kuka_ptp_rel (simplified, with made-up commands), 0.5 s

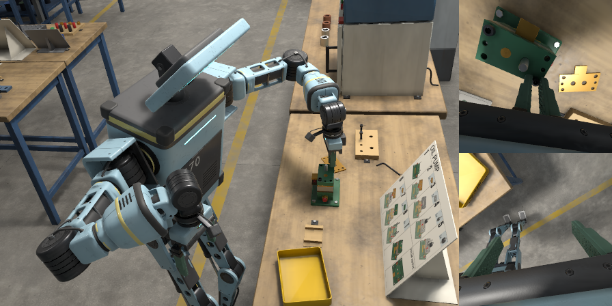R joints 119 74 -83 121 -72 108 -130, 340 -360 320, -1 0 -100, 0 -100 0, 110. L joints 97 68 -95 113 85 -82 -102, 404 353 115, 0 0 -100, -54 84 0, 12. Torso joints 502. Base. Camera 910 -942 1196, -48 65 -59, 85 52 -11

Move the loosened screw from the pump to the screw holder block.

R: PTP_REL {A1 -0.41, A2 -0.05, A3 -0.29, A4 -0.13, A5 -0.24, A6 -0.25, A7 -0.17}
L: PTP_REL {A1 -2.17, A2 -0.20, A3 1.98, A4 -0.12, A5 -0.75, A6 -0.52, A7 59.73}
L: GRIP(0.0)
SET_torso({t1 1.5})
